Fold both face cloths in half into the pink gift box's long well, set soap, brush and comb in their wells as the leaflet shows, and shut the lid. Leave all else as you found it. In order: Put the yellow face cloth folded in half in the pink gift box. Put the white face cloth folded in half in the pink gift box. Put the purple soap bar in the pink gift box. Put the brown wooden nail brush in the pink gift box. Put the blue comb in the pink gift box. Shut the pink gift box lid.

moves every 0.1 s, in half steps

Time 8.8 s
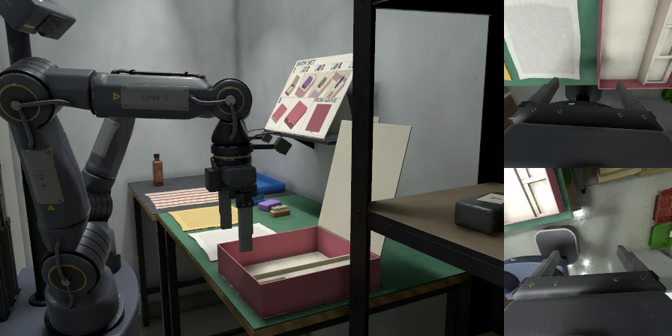C510 R493560428500600500531500405110e415496424 L490568527500600500531500405110e417500555

R498498500 L498498500
B500503499
B499513496
B498525491
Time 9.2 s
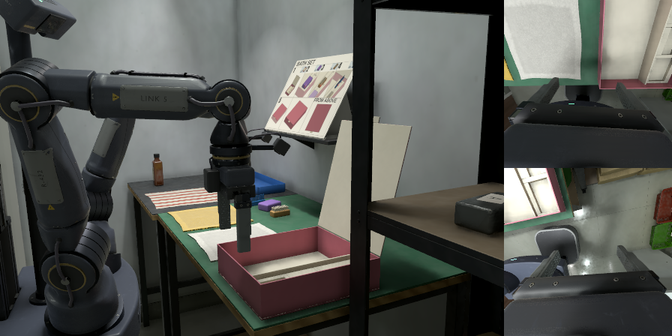C510 R491561430500600500530501405110e414496426 L489568529499600501530501405110e417500557

B497537487
B497547484
L498500500 B496556481
B496560479
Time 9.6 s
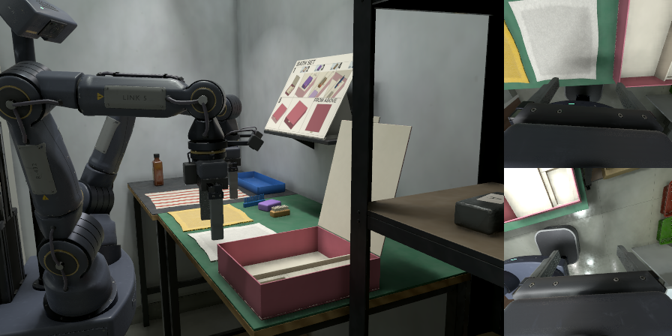C510 R480560445500600500526500403110e403496443 L483568545500600500525500403110e412500574

B496563479
B496563479
B496560479
B497555481
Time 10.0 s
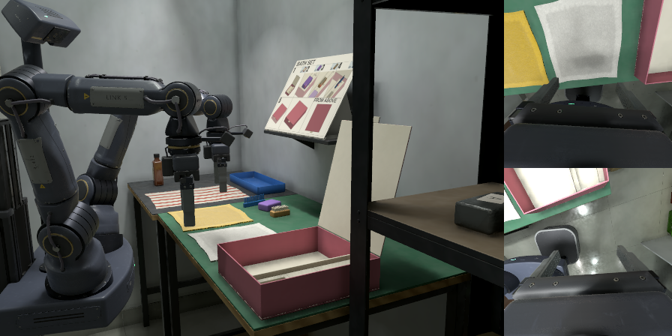C510 R466560465500600500519500402110e390496468 L476568563500600500519500402110e408500597

B497546484
B497538487
B498526491
B499514495
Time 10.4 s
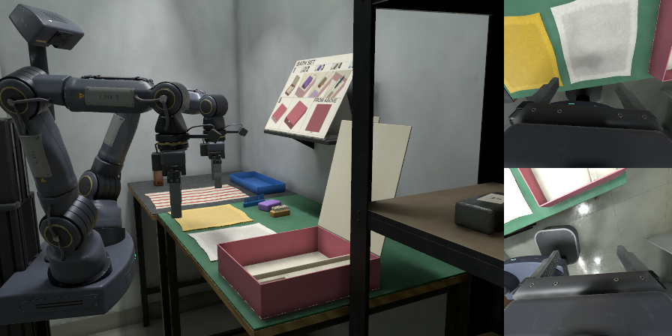C510 R460560476500600500516500401110e382496483 L473568574500600500516500401110e406500612

hold
hold
hold
hold
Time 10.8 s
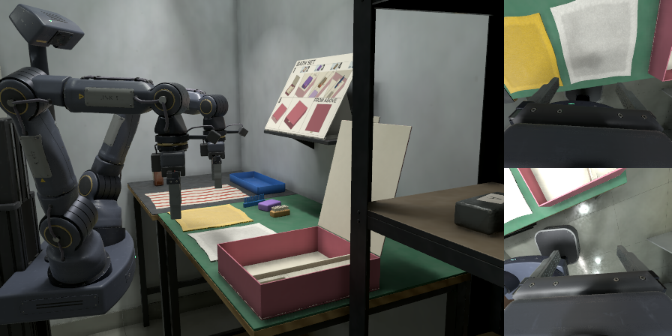C510 R460560475500600500516500401110e382496484 L473568573500600500515500401110e405500613

hold
R494506534500498500497 L500506516500498500497
R487514569500498500492 L502512533500498500492
R484520590500496500500 L502516545500496500500
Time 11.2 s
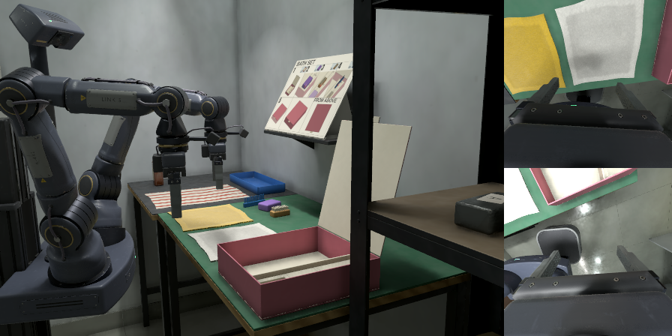C510 R458563485500600500517500401110e381497484 L473570578499600500517501401110e405500614

R483522601500496500488 L503518549500496500488
R483524609500496500500 L504520552500496500500
R482524607500496500496 L504518551500496498496
R482526607500494500500 L504518551500494498500
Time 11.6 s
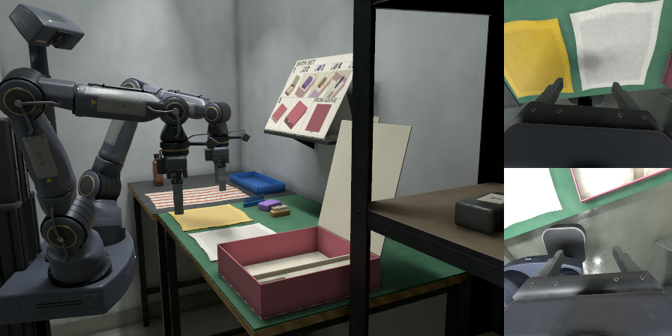C510 R455568508500600499520499402094e381497483 L474575589500600500520500402094e404500619

R484524605502494500495 L504518551500494500495
R482524607502496500500 L504520551500496500500
R482524607502496500496 L504520552500496500496
R483526609502496500500 L504520552500496500500
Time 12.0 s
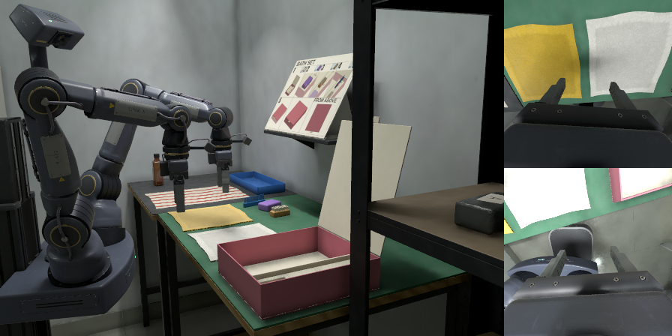C510 R451574531500600500524500403085e390497483 L476579600500600500524500403085e404500623

R484526608500496500495 L504520551500496500495
R482524607500494500500 L506518550500496500500
R484524605502494500496 L504518551500494500496
R484524605502496500500 L503518549
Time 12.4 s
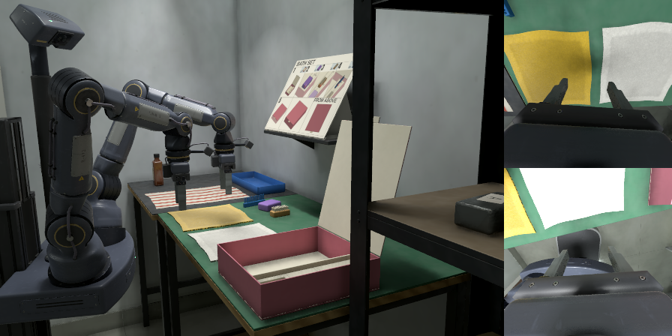C510 R448580554500600499527500404076e406497490 L477584611499600500527500404076e404501626

R482524607502496500496 L503520549500496498495
R484524605502496500500 L503520549500494500500
R484524605502496500495 L504518551500494500496
R484524605500496500500 L506518550502496500500
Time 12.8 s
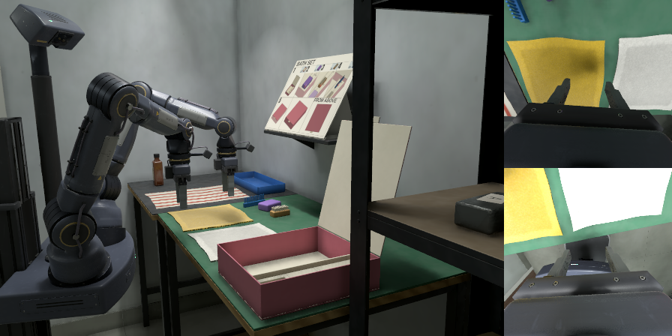C510 R445585577500600500530500405067e421500505 L478588622500600499530500405067e405502629

R482526607500494500496 L506518550502496500496
R482526607502494500500 L505518548500496498500
R483524603502496500495e533532589 L503520549500496498495
R483524603502496500500e527536590 L503520549500496500500
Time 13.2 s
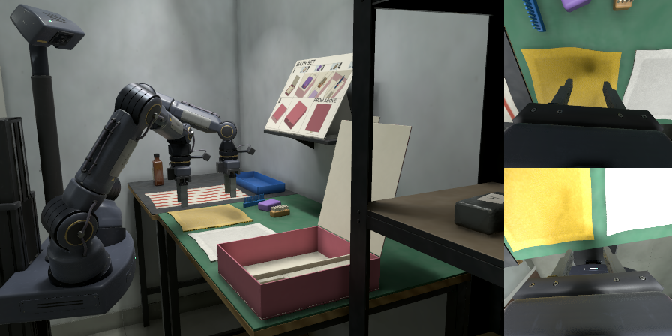C510 R441591601500600499534499406058e430506525 L479593633500600500533500406058e406504633

R485524602502496500496e518538592 L505518546500494500496
R485526600502496500500e510540594 L505520546
R485530594501494498500e505544589 L504524544500496500500
R489542575 L502538534500496500500
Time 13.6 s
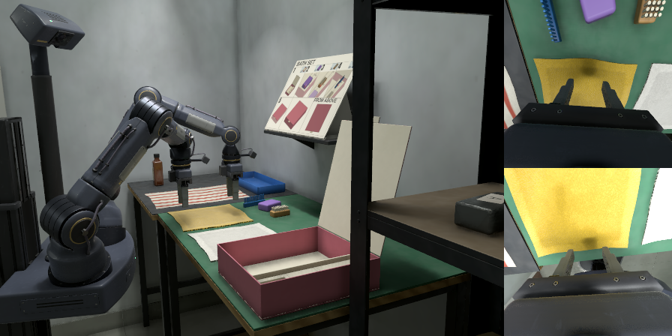C510 R438598622500600499537499407054e432515546 L481598643500600499537499407054e409506636

R492552551 L501550522
R496554526 L500552510
R498546509 L499544502502500500497
R500524500 L498524499502500500497
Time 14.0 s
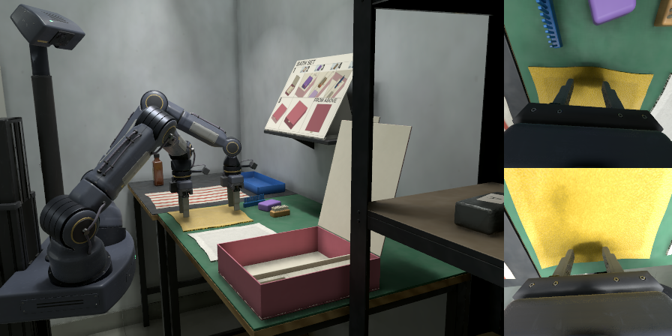C510 R437609628500600500537500407054e433521555 L481609646500600500537500407054e414509637

R500508498500498500500
hold
L500498498500500500497
hold
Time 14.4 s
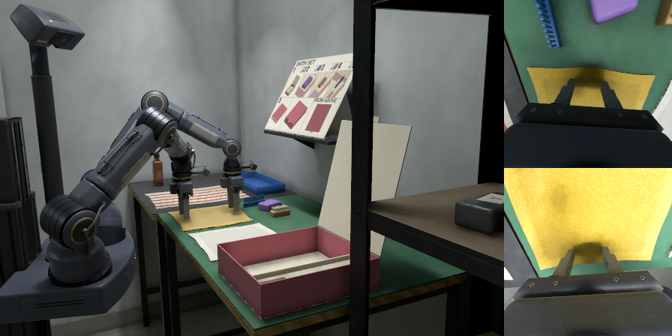C510 R437609628500600500538499407054e433522555 L481609646500600500537500407051e414510637

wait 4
R497498497
R497496495 L497496497
hold
hold
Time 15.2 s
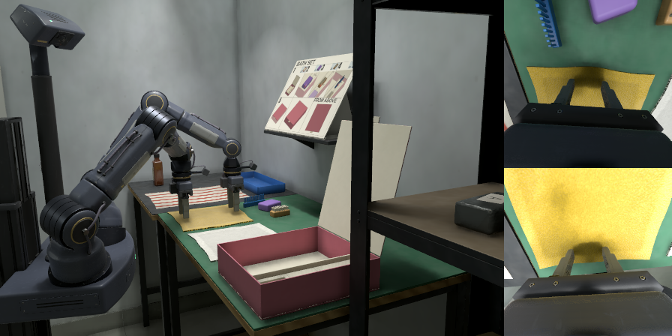C510 R437609627500600500538500407054e433522555 L481609645500600500537500407051e414510637

hold
R500506498 L499504496
R499518494 L499516494500498500500
R500522492 L499522494
R499514494 L499514496
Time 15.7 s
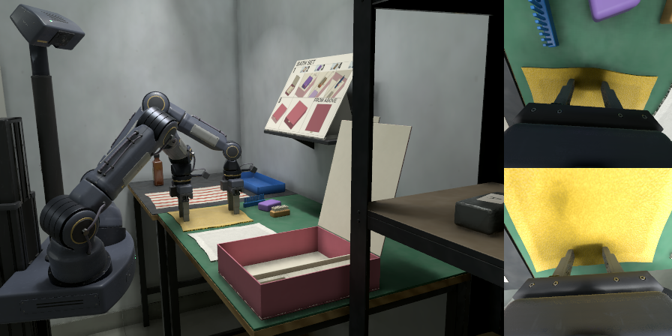C510 R437612627500600500538500407054e434522555 L481612645500600500538500407051e416510637

R499508496500500502490 L499506496500500498490
R499506496500500502490 L500506498500500500490
R499504496500500500490 L500504498500500500490
L499504496500500500490
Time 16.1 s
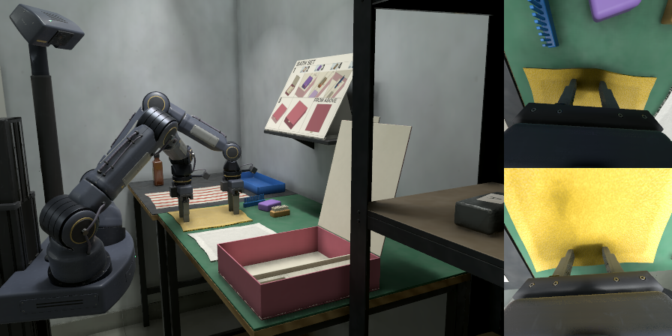C510 R437612627500600500538500407054e434522555 L481612645500600500538500407042e416511637

L499504496500500500490
R500504498500500500490 L497504497500500500490
R500504498500500500490 L497502497500500500490
R498504499500500500490 L498502499500498500490
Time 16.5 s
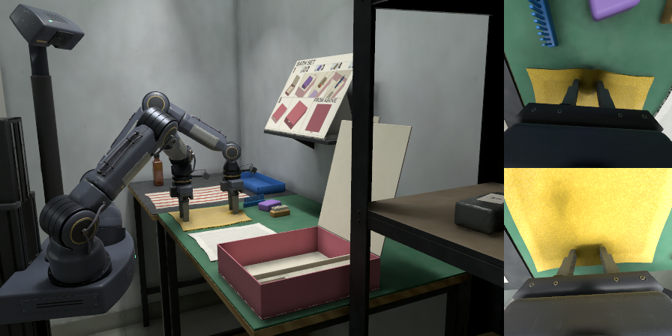C510 R437612627500600500538500407045e434522555 L481612645500600500538500407033e416510637

L500504498
R498504499500500500490 L500504498500500500497
L500502498
R499502496500500500497
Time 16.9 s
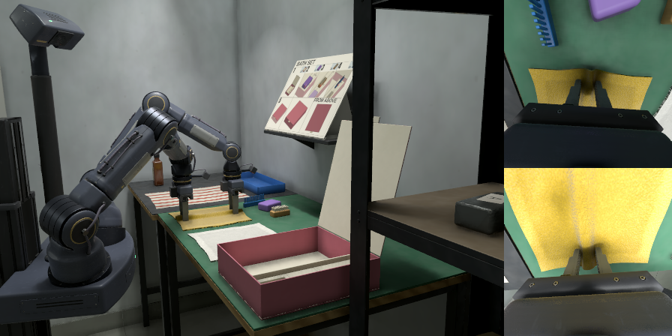C510 R437612627500600500538500407028e434522555 L481612645500600500538500408026e416510637

R500498498 L500498498
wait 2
R498500499
hold
R498500499500500500490 L498500499500500500490
R498502499500500500490 L498502499500500500490
R498504499500500500490 L500502498500500500490
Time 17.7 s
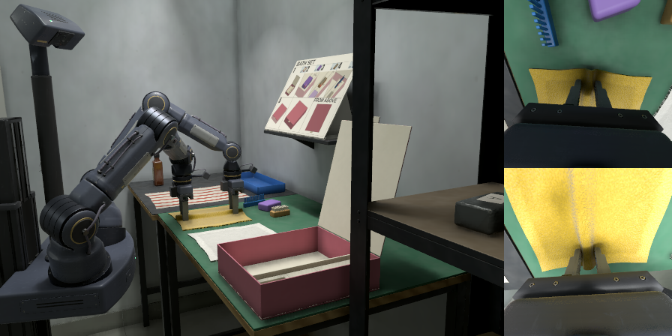C510 R437612627500600500538500407025e434522555 L481612645500600500538500408025e416510637

L500502498
R498504499500500500490 L500504498
L498504499500500500496
hold
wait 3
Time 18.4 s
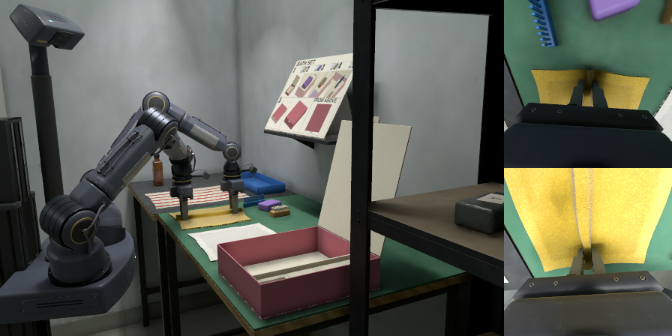C510 R437612627500600500538500407014e434522555 L481612645500600500538500408016e416510637

hold
hold
hold
hold
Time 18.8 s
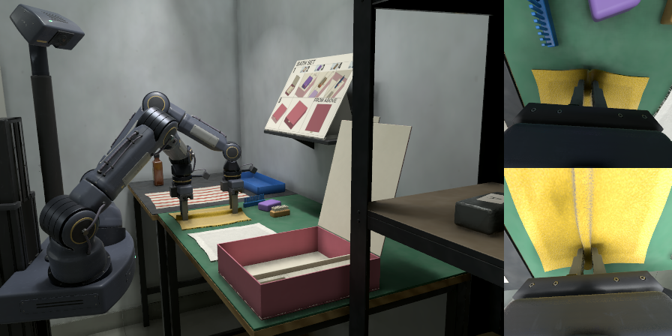C510 R437612627500600500538500407014e434522555 L481612645500600500538500408014e416510637

R500504498500500500493 L498504499500500500493
R500504498500500500493 L498504499500500500493
R500504498500500500493 L500504498500500500495
L500504498500500500495
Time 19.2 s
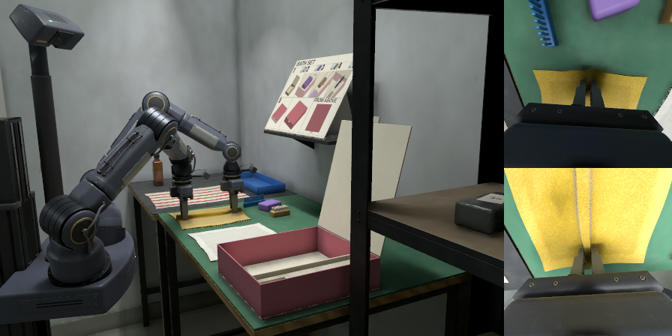C510 R437612627500600500538500407012e434522555 L481612645500600500538500408008e416510637

R498504499500500500494
R498504499500500500494
R498506499500500500495
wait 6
R498500499 L498498499
R498472499504500501500 L498472499
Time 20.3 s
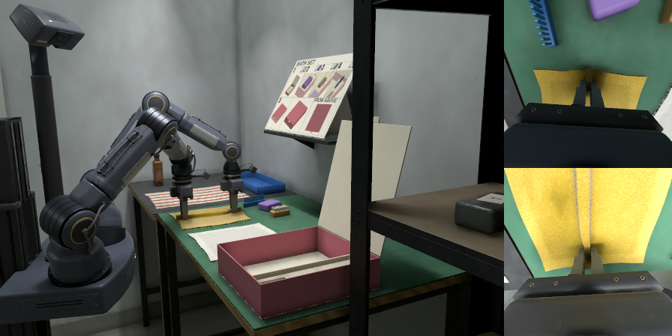C510 R437611627500600500537500407011e434522555 L481611645500600500538500408007e415510637

R498438500507500503500 L500438498498500499500
R496410499509500504500 L499408496495500497500
R496396499512500505500 L499396496495500497500
R496390501512500505500 L500390498496500499500
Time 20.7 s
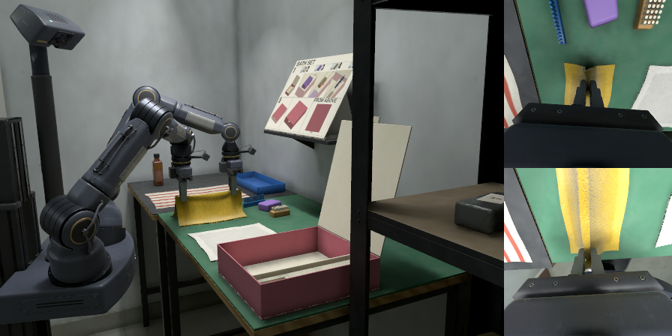C510 R437591627497600508537509408010e432516548 L481592644502600497538497408007e408506637

R499392502512498505500 L499392496496500499500
R497394503514498505500e497482468 L501392496493500497500
R496398501516500507500 L499396496493500497500
R498412500514500507500 L499412496493500497500
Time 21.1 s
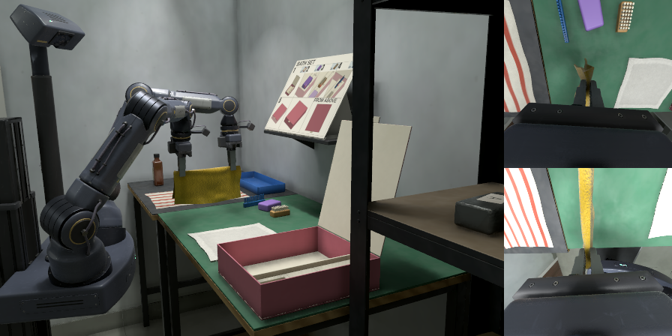C510 R437569628492598519537520409009e430511540 L481569644503600492538492408007e402503637

R496436501512500505500 L499438496
R498468500 L500468498498500499500
R498490499
L500498498
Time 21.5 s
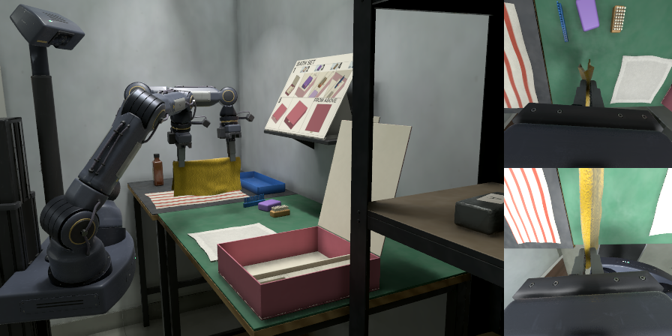C510 R437563629491597522537524410009e430510538 L481563644504599491538490408007e401502637

hold
hold
B501499497
B505493486
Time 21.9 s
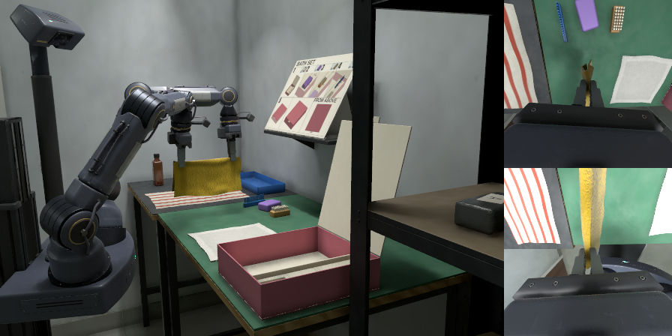C510 R437563628491597522536524410009e430510538 L482563643504599490537490408007e402502637

B512485470
B515479461
B514481464
B508489479
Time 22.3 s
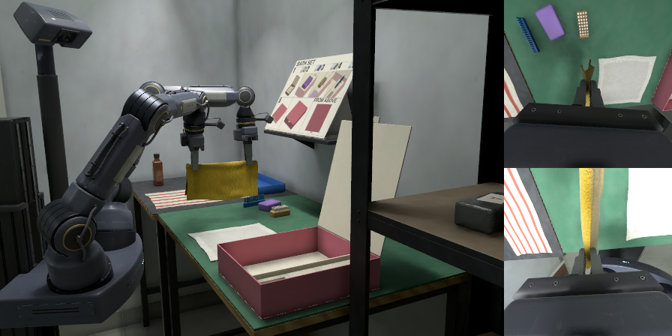C510 R452563612493597524527525407009e434510524 L498563622503600491528490404007e416503625

hold
B500500499
B501499498
B502498495
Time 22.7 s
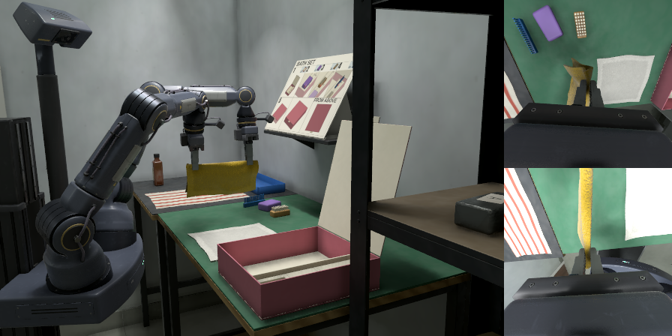C510 R452563612494597523526524406009e434509523 L498563622503599490527490404007e417502624

B503497494
B503496493
B503495492
B504495490
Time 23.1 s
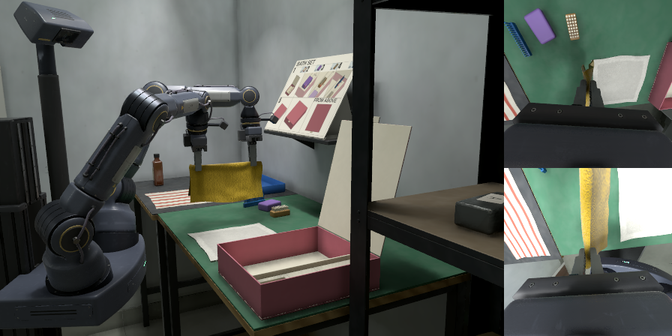C510 R455563608494597523524524406009e435510520 L501563617503599490525490404007e420502621

B505495489
B505494488
B505493487
B505493486
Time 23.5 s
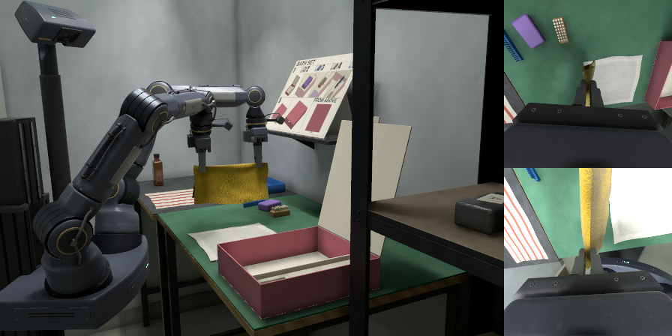C510 R459563602495597523520524405009e436510515 L506563609502599490521490403007e425502617

B505493485
B506492485
B506492485
B507492484
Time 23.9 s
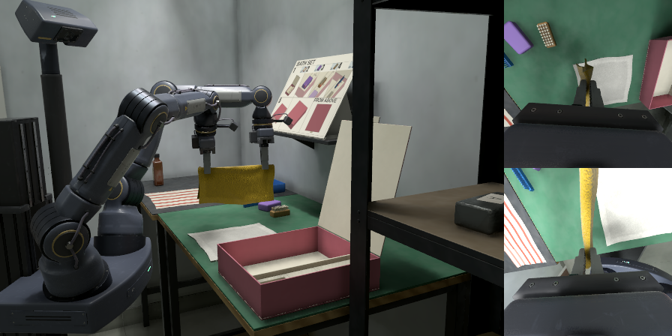C510 R464563594496597524516524404009e437510509 L511563599502599490516490402007e431502611

B507491483
B507491483
B506492483
B506492483
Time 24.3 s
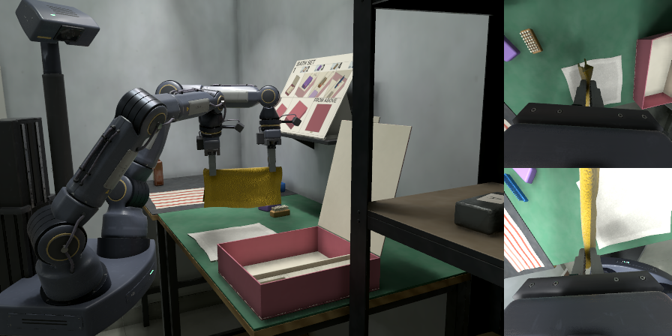C510 R469563586497597524511524404009e437510502 L516563588501599490511490401007e437502604

B506492484
B506492484
B506492485
B506492485
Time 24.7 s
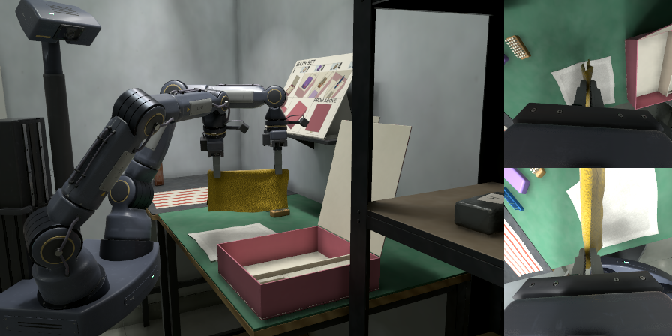C510 R473563578498597524506524403009e438510495 L521563578501599490507490401007e442502597

B506493486
B505493486
B505493487
B505494489
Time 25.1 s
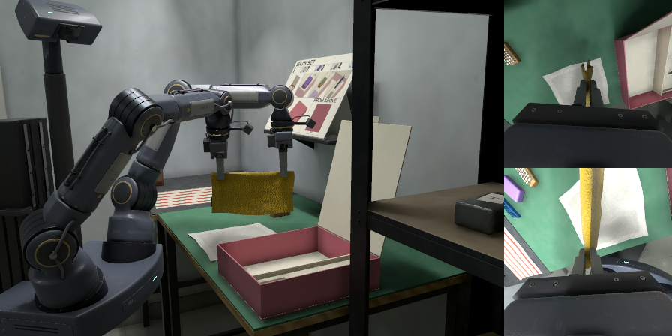C510 R477563570499597524502524403009e438510489 L524563569500599490502490401007e446502591

B504495490
B503496491
B503496492
B503497493
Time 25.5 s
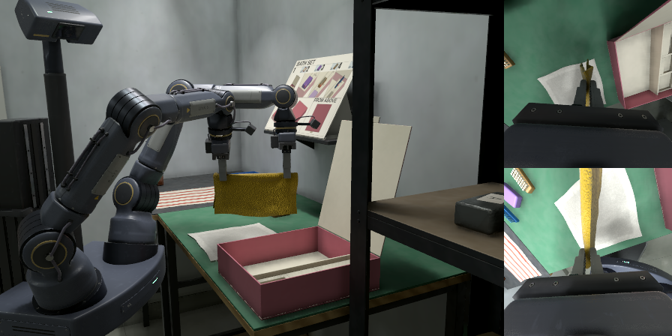C510 R479563566500597524500524403009e438510485 L526563563500599490500490401007e449502587

B502497495
B501498497
hold
hold
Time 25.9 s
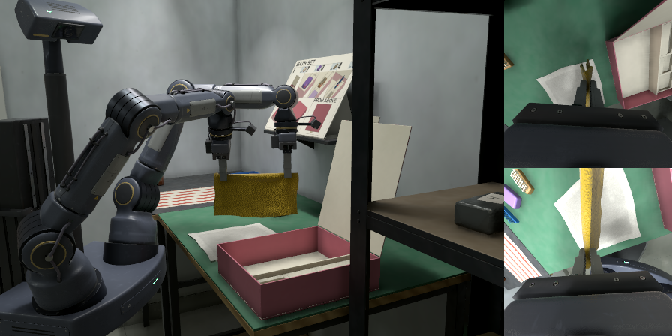C510 R479563565500597524499524403009e437510485 L526563562500599490500490401007e449502587

hold
hold
hold
hold
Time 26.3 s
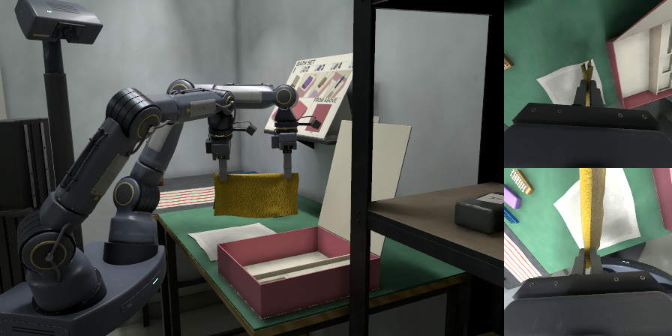C510 R479563565500597524499524403009e438510485 L526563562500599490500490401007e449502587

hold
hold
hold
hold
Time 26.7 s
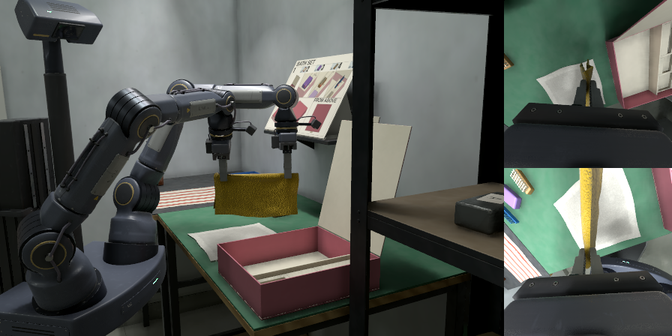C510 R479563565500597524499524403009e438510485 L526563562500599490500490401007e449502587

hold
hold
hold
hold
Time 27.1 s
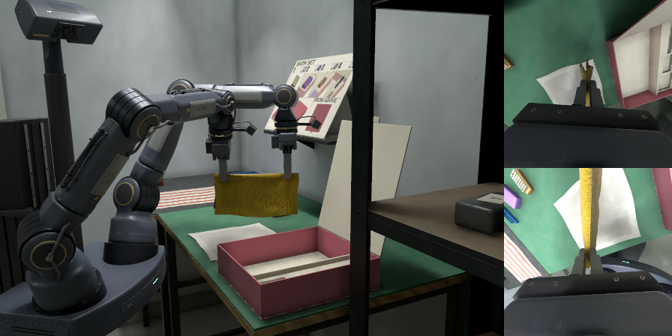C510 R479563565500597524499524403009e438510485 L526563562500599490500490401007e449502587

hold
hold
hold
hold
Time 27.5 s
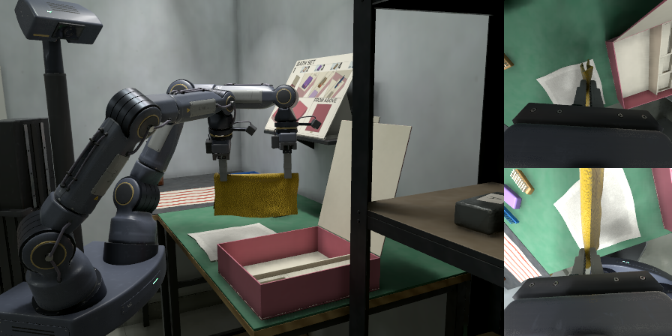C510 R479563565500597524499524403009e438510485 L526563562500599490500490401007e449502587

hold
hold
hold
hold
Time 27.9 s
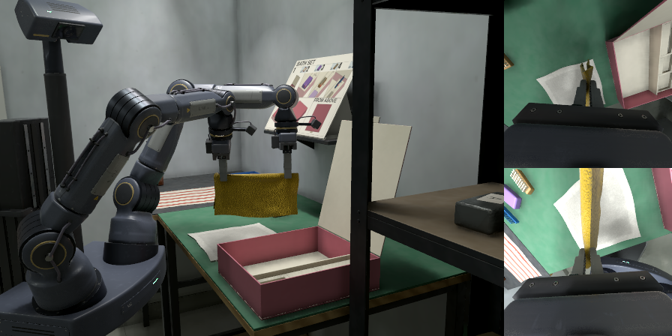C510 R479563565500597524499524403009e438510485 L526563562500599490500490401007e449502587

hold
hold
hold
hold
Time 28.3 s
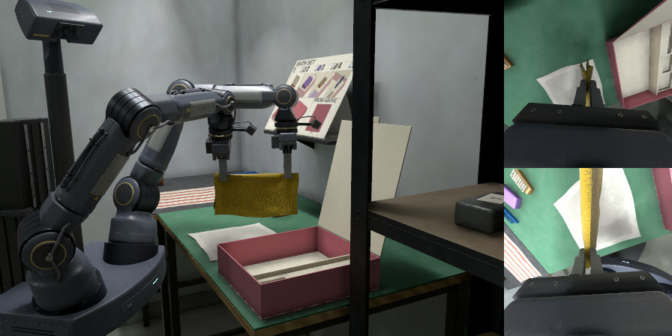C510 R479563565500597524499524403009e438510485 L526563562500599490500490401007e449502587

hold
hold
hold
hold
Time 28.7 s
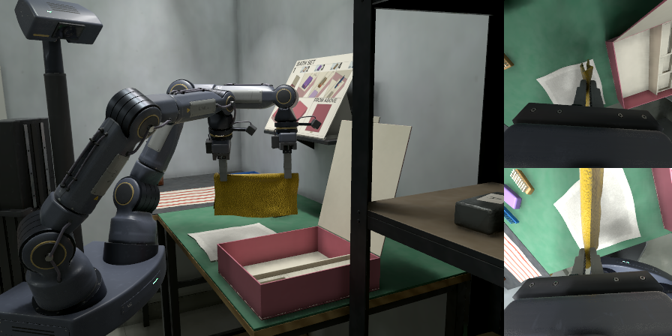C510 R479563565500597524499524403009e438510485 L526563562500599490500490401007e449502587

R499498494 L499496496
R504490474500494500500 L501490485501494498500
R509482451500488500500 L505482470501488496500
R514478429500482500500 L509478459501482494500
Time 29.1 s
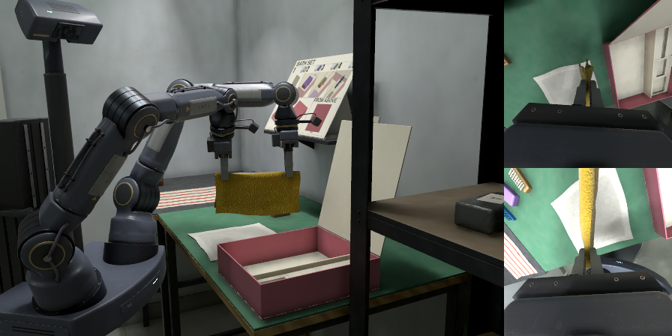C510 R481561558499597524505524403009e437509481 L527561558503599490505490401007e450502585

R516478412500478500500 L511480450500478492500
R517482408500478500500 L512484448502476491500
R519490405500478500500 L512490448502476491500
R519498407500478500500 L512496448500476492500
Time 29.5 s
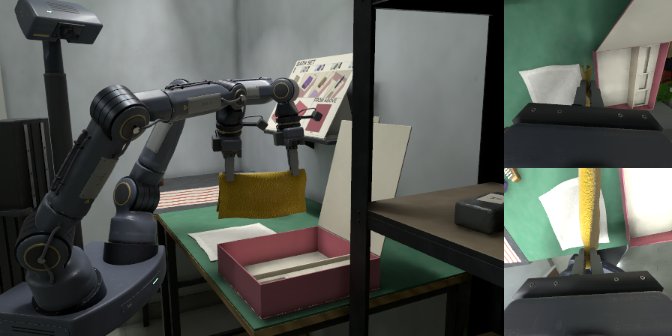C510 R485558538495597524521524405009e435508469 L530558547510599493522490403007e450502580

R518504410500478500500 L512504448500478492500
R518510411500478500500 L511510450502478491500
R515516416500480500500e502514454 L510516455502480491500
R513516431498484500500e501512463 L508516463501484494500
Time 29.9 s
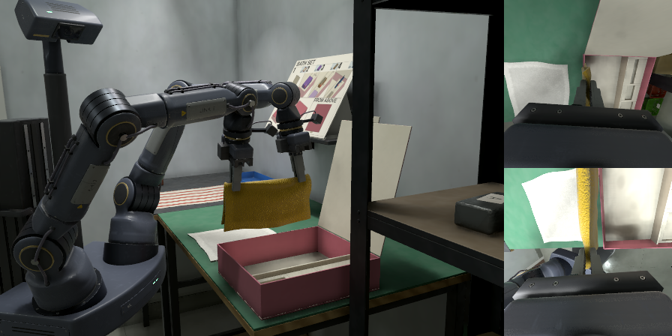C510 R489561519491597523536525410009e434510458 L533561536517598496537490408007e452503573

R507512453498488500500 L504512474499488496500
R503506477 L501504487
L500500498500498498500
hold
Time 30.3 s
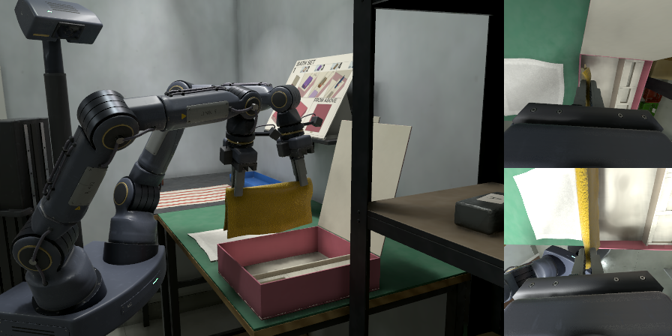C510 R490562515490597522539524411009e434510454 L534562534519598497540489409007e452503571

hold
hold
hold
hold
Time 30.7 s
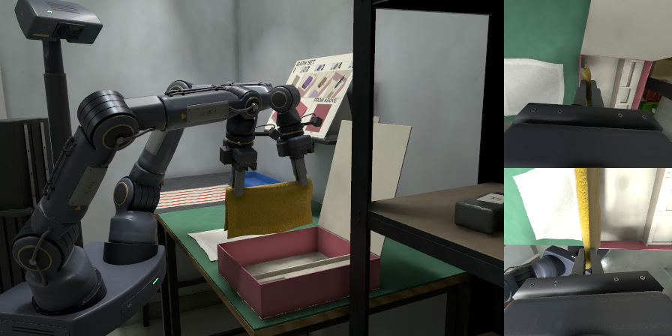C510 R490562515490597522539524411009e434510455 L534562534519598496540489409007e452503571

hold
hold
hold
hold
